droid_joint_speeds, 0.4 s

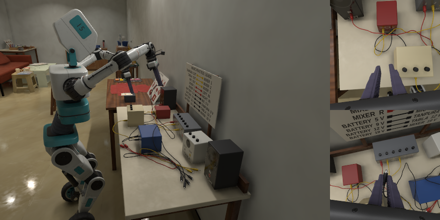R joints 126 22 -110 67 104 -90 76, 605 -194 347, 31 -15 -94, -58 -81 -6, 11. L joints 117 27 -103 101 100 -78 61, 491 76 228, 26 -5 -97, -19 -98 0, 23. Torso joints 322. Base. Camera -49 -1437 696, 46 81 -36, 88 -48 4

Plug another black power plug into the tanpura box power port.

[0.00, -0.01, 0.00, -0.01, 0.00, -0.01, 0.01, 1.00, 0.00, 0.00, 0.00, 0.00, 0.00, 0.00, 0.00, 0.82, 0.000, 0.001, 0.000, -0.005]
